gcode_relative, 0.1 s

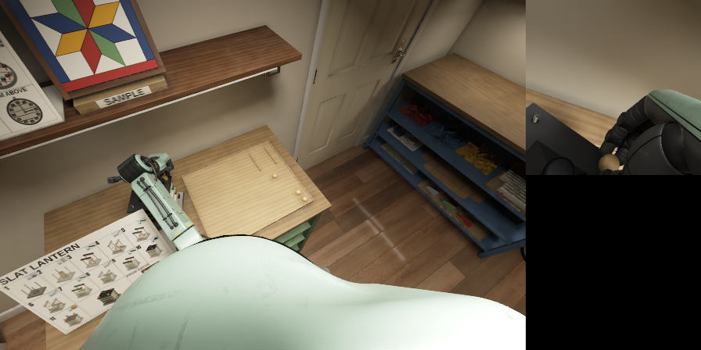R 683 200 190, 0 1 -100, 98 -21 0, 15, tips 19 39 148, 31 73 150, 8 74 149, -13 52 67. Base. Camera 97 -23 936, 52 -18 -83, -33 -95 0

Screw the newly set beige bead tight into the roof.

G91 G1 X0.0 Y0.0 Z0.0 A0.0 B-0.1 C-8.2 S0.4
